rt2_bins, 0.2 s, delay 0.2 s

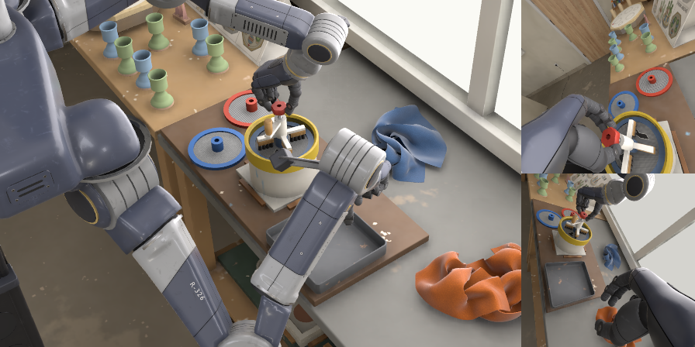R 422 -292 299, 0 0 -100, 71 70 0, 28, tips 15 25 124, 23 68 125, 6 68 125, -10 40 66, -21 39 60. L 525 69 214, 1 0 -100, 39 -92 0, 22, tips 16 -28 124, 24 -64 125, 7 -66 125, -10 -43 56, -22 -42 51. Base. Camera -133 -1003 1253, 35 63 -70, 84 -54 -6

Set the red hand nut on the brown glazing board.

0 128 128 128 128 128 128 180 128 128 128 128 128 128 128 128 128 128 128 128 128 128 128 128 128 139 128 128 128 236 128 128 128 128 128 128 128 128 128 128 128 128 128 128 128 128 128 128
